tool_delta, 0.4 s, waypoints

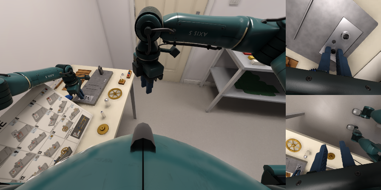R 14 299 289, -1 100 -1, 47 -1 -88, 28. L -402 556 455, 0 100 0, 18 0 -98, 13. Base. Head 0 50. Camera 592, 0 77 64, 100 0 0

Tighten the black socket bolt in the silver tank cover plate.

R500500500500500500500 L500500500500500390500 B500500500
